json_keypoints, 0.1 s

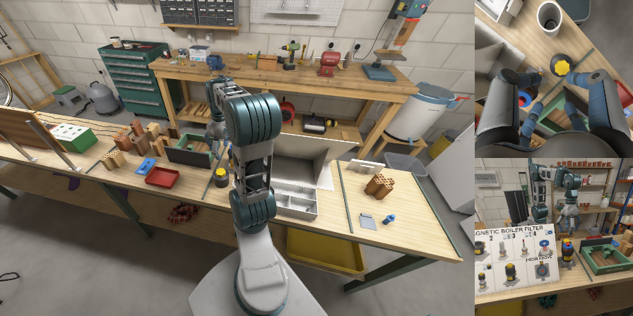R 521 -150 188, 0 0 -100, 78 62 0, 68, tips 0 -44 157, 44 0 158, 0 43 157, -44 0 158. Base. Camera 7 117 712, 59 -40 -71, -56 -83 0
{"arm": {"points": [521.4, -150.1, 308.4, 486.4, -177.6, 188.6, 555.5, -123.1, 188.3], "thumb": [0.0, -43.5, 157.1], "index": [43.9, 0.0, 157.8], "middle": [0.0, 43.5, 157.5], "ring": [-43.7, 0.0, 157.6]}, "base": [0.0, 0.0, 0.000]}

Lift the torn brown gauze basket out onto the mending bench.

{"arm": {"points": [536.5, -172.5, 308.3, 497.5, -193.8, 188.5, 574.6, -151.4, 188.2], "thumb": [0.0, -43.4, 157.0], "index": [43.7, 0.0, 157.8], "middle": [0.0, 43.3, 157.5], "ring": [-43.6, 0.0, 157.7]}}
